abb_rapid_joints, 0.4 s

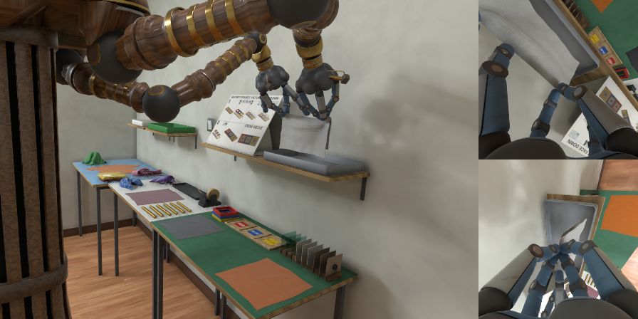R joints 75 102 -82 116 84 -64 -86, 727 -389 601, 55 9 -83, -58 76 -30, 0, tips 0 -8 179, 15 3 177, 2 7 180, -10 1 178. L joints -73 73 52 91 -63 -93 -9, 741 -202 603, 55 -7 -83, -83 9 -55, 0, tips 0 11 182, 116 0 177, 0 -7 182, -115 0 177. Torso joints 461. Base. Camera -209 -1042 627, 65 74 -17, 76 -65 5
T_ROB_R: MoveAbsJ [75.1,101.5,-81.7,115.7,84.3,-64.2,-86.2], vmax, fine, tool0;
T_ROB_R: g_MoveTo 0.0;
T_ROB_R: Set_thumb [0.0,-7.6,179.0];
T_ROB_R: Set_index [14.7,3.4,177.1];
T_ROB_R: Set_middle [2.0,7.1,179.5];
T_ROB_R: Set_ring [-9.8,1.4,178.3];
T_ROB_L: MoveAbsJ [-73.3,73.0,52.4,90.7,-62.5,-92.8,-8.5], vmax, fine, tool0;
T_ROB_L: g_MoveTo 0.0;
T_ROB_L: Set_thumb [0.0,10.6,181.7];
T_ROB_L: Set_index [115.6,-0.2,177.3];
T_ROB_L: Set_middle [0.0,-7.5,181.9];
T_ROB_L: Set_ring [-115.1,0.0,177.2];
Set_torso [460.6];
Set_base [0.0,0.0,0.0];

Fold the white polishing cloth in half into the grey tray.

T_ROB_R: MoveAbsJ [75.1,101.2,-82.2,115.9,83.7,-64.0,-85.9], vmax, fine, tool0;
T_ROB_R: Set_thumb [0.0,17.5,161.5];
T_ROB_R: Set_index [-16.6,-0.1,155.4];
T_ROB_R: Set_middle [0.2,-28.4,150.6];
T_ROB_R: Set_ring [24.2,0.0,153.0];
T_ROB_L: MoveAbsJ [-73.4,72.4,52.7,90.9,-62.1,-92.6,-8.5], vmax, fine, tool0;
T_ROB_L: Set_thumb [0.0,-19.8,160.9];
T_ROB_L: Set_index [115.8,-0.2,177.3];
T_ROB_L: Set_middle [0.0,33.3,151.7];
T_ROB_L: Set_ring [-115.1,0.0,177.1];
Set_base [0.1,0.1,0.0];
